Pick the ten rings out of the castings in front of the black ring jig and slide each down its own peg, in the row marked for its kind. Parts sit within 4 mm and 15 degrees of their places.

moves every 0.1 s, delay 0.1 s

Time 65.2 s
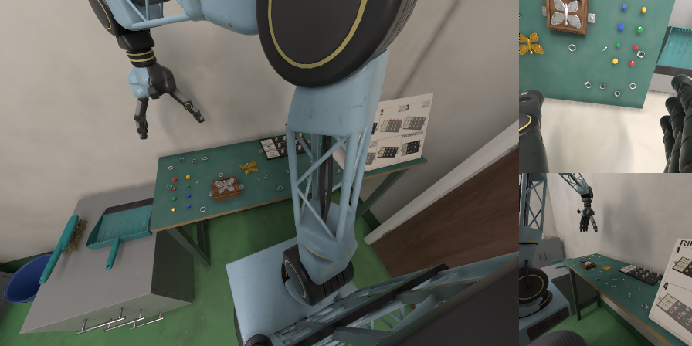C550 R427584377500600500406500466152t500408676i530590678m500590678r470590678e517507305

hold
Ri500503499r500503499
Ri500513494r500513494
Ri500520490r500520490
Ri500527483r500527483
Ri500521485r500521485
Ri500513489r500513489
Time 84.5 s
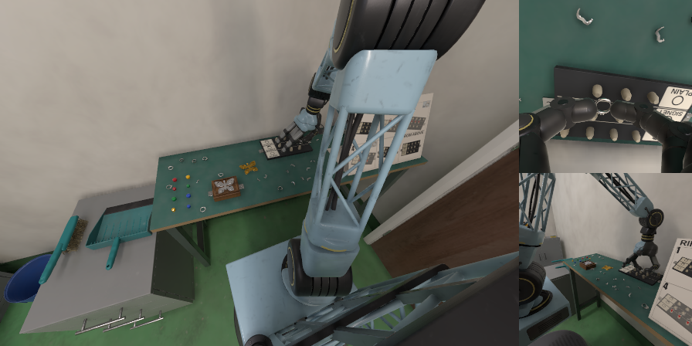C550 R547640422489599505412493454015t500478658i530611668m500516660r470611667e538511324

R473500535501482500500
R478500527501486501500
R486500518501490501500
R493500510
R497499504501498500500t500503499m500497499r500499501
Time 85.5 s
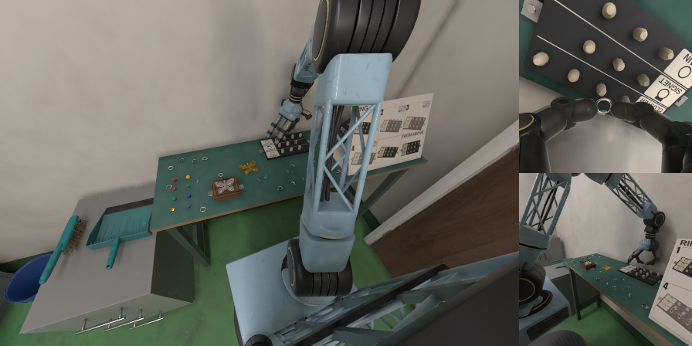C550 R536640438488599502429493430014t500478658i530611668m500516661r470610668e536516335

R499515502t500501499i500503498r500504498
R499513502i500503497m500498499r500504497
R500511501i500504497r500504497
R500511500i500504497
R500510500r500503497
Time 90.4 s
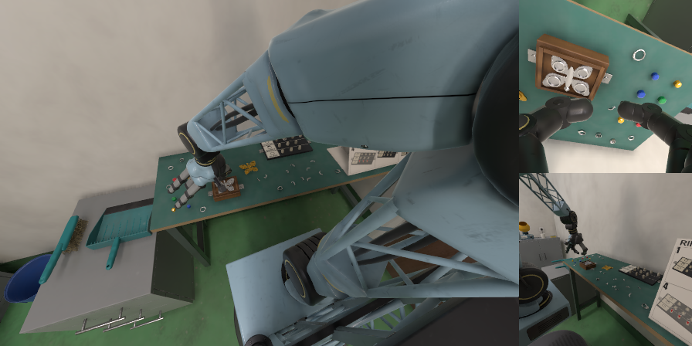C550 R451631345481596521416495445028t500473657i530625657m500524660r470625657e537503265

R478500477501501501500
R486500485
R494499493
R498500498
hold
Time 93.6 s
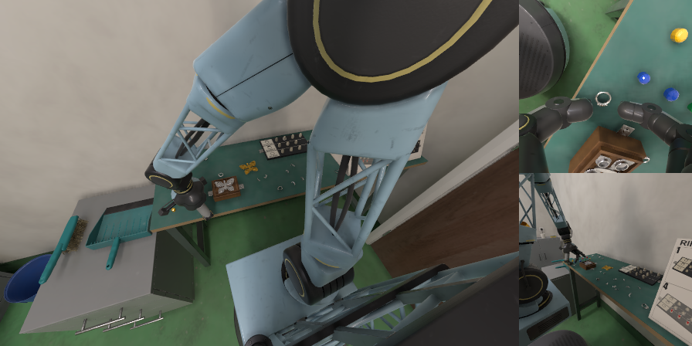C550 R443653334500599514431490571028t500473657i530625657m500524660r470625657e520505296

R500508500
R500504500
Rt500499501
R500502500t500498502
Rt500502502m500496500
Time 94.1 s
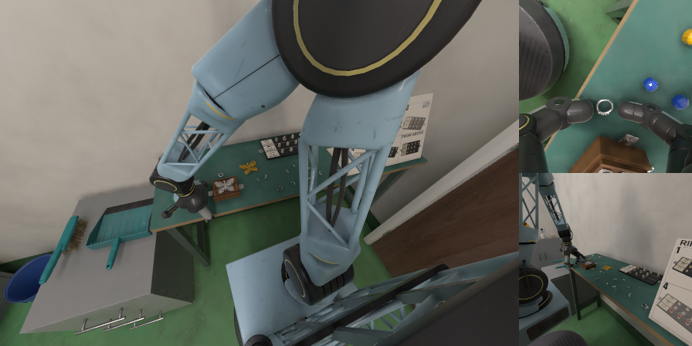C550 R443656334501599514431490571027t500474656i530625657m500524660r470625657e519505297

Rt500503502m500495500
Rt500503502m500495500
Rt500503502m500495500
Rm500495500
Rt500503501m500495500
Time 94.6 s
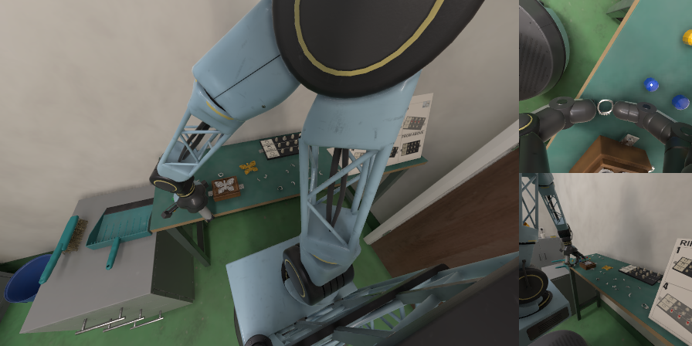C550 R443656334501599514431490571017t500477657i530625657m500518660r470625657e519505297

Rt500503501m500495500
Rt500499500m500499499
Rt500499500i500497503m500497498r500497502
Rt500500499i500494505r500495504
Rt500502501i500494505m500496499r500494505
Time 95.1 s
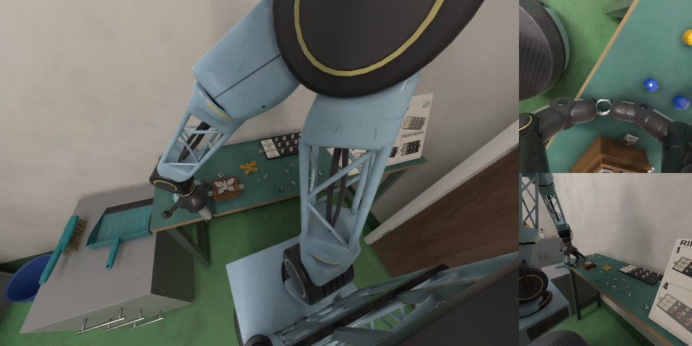C550 R443656334501599514431490571015t500478656i530624658m500516660r470623659e519505297

Ri500495504r500492506
Ri500494504r500492506
Ri500494504m500496498r500493505
Ri500495504
R500500501
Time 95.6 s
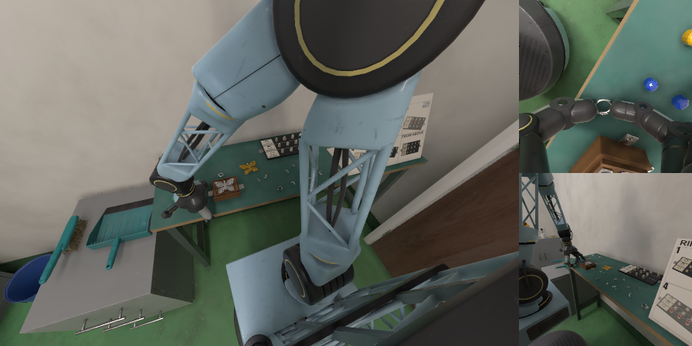C550 R443656334500599514431490571014t500478657i530614666m500515661r470612666e519505297

R500497501i500497502
R500492500i500499500
R500487500
R504480504500499500500t500502499i500499500
R510474510500498500500
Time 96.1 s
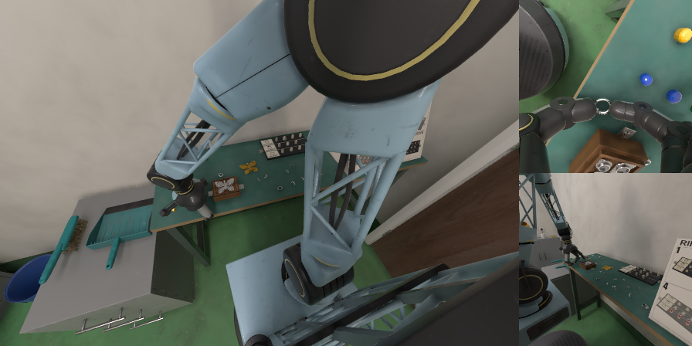C550 R443651334500599514430490571014t500477658i530611667m500515660r470611667e521504294

R519475518500495501500
R527481526500492500500
R535488534500490500500
R541492540501488500500
R544495543501488501500
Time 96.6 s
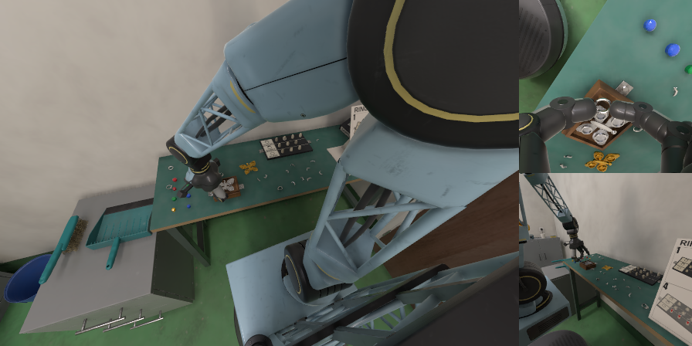C550 R457641347497599514422489561014t500477658i530610668m500515660r470611667e529502280

R545497543501488501500
R545499543501487500500
R545499543501487500500
R544499544501487500500
R545499543501487500500
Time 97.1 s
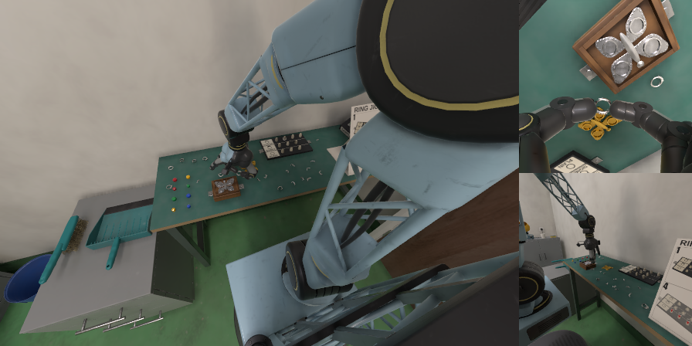C550 R481640370492599514410487541014t500477658i530610668m500515660r470611667e532502279

R545500543501488500500
R545500544501488500500
R544500544501487500500t500502498i500501500m500498499
R544500543501487501500
R544500543501488501500
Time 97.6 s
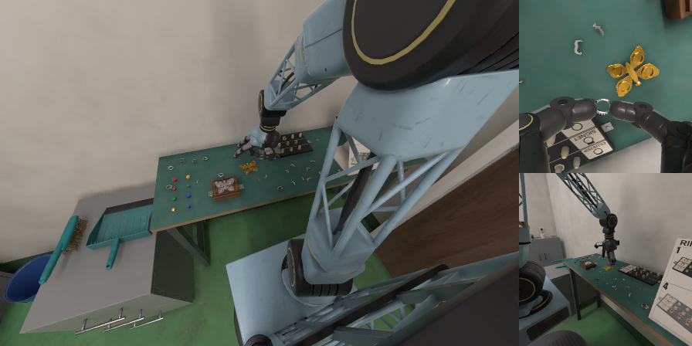C550 R507640395486598511402484515014t500478658i530611668m500515660r470611667e534504296

R545500543501488500500
R545501543501487500500
R544501543501487501500
R544500544500488501500e508512539
R545500544500488500500e506514540
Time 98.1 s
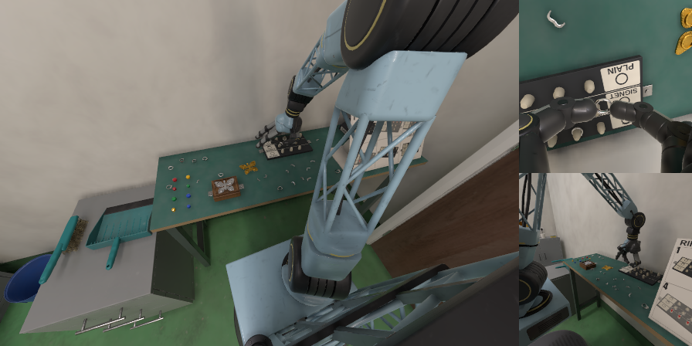C550 R528640416482598509402482494014t500478657i530611668m500515660r470611667e540507311

R543501543501488500500e506516541
R545501543501488501500e508518541
R540500539500488501500e507519539
R535500534500490500500e506518534
R525500525501493500500e504513525
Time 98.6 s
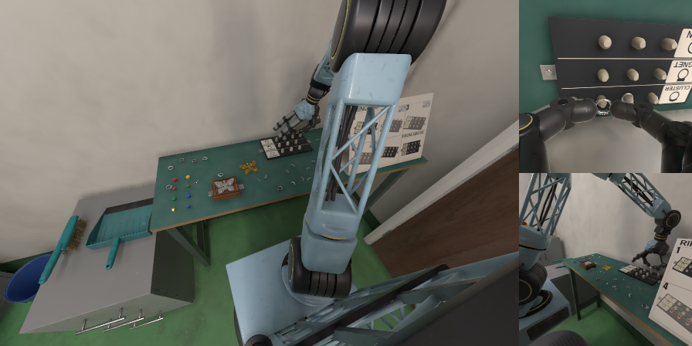C550 R553639439479598503406481471014t500478657i530611668m500515660r470611667e544518337

R516500517501496500500
R509500509501498499500
hold
hold
hold
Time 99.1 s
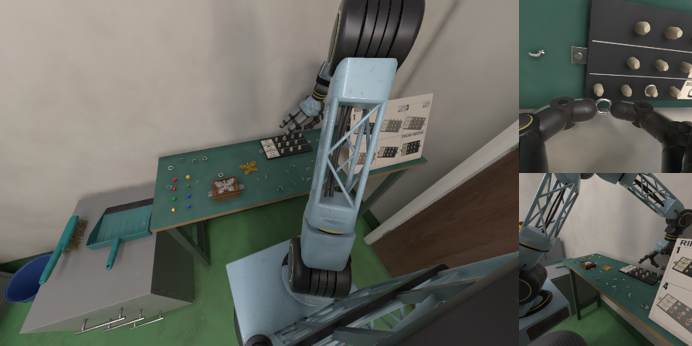C550 R558640444479598503408481466014t500478657i530611668m500515660r470611667e546521342

R500500500
R500501500
R500507501i500501499m500498499r500501500
R499512502i500503498r500502499
R499514503t500501500i500504497r500503498
R500513502i500504497r500503497
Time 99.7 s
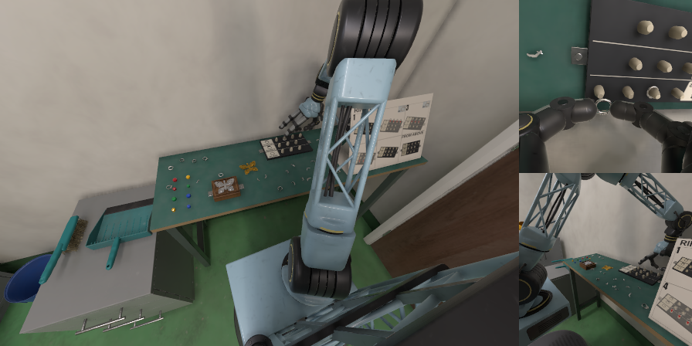C550 R558642444479598503408481466014t500478657i530612667m500515660r470613667e546522343

R500512501i500504497r500504497e498505507
R500511500i500504497r500504497e496504506
R499510500m500499500e497503505
R501510499i500502498r500502499e500503504
R501509500i500502499e501503504
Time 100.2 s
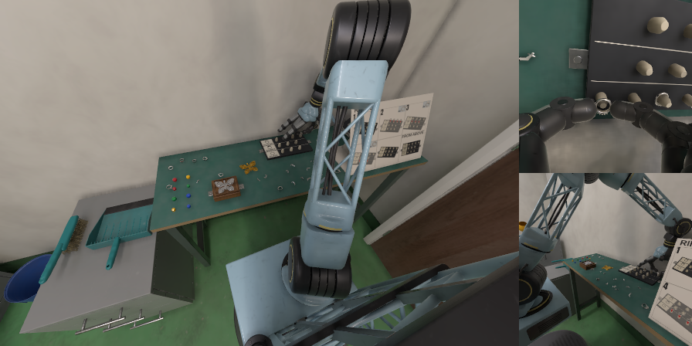C550 R558649445479598503408481466014t500478658i530617663m500515660r470618663e545524346

R500507500r500501499e500502503
R500504500r500502498
Rr500502499
Rt500501500m500499500r500501500
R500502500500500500500t500499500m500501500r500498501
